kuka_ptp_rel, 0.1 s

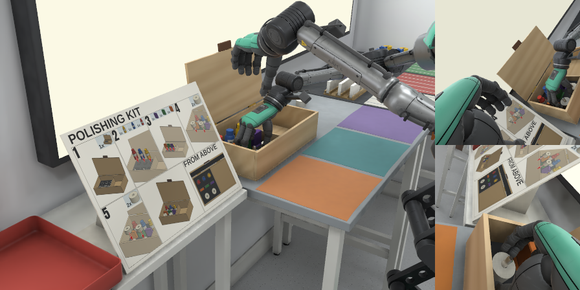R joints 61 45 -63 96 66 -46 8, 569 -85 852, 4 18 -98, 77 61 15, 44, tips 15 17 125, 24 76 125, 6 77 125, -10 40 66, -22 39 59. L joints 99 64 -70 97 122 -60 -32, 538 168 1140, 17 -32 -93, -42 83 -36, 51, tips 15 -14 125, 21 -80 125, 4 -80 125, -12 -81 122, -28 -83 110. Torso joints 235. Base. Camera 442 1135 1439, 17 -89 -42, -98 -19 0

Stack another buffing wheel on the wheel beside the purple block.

R: PTP_REL {A1 0.39, A2 0.11, A3 0.26, A4 0.35, A5 0.22, A6 -0.61, A7 0.20}
L: GRIP(51.8)
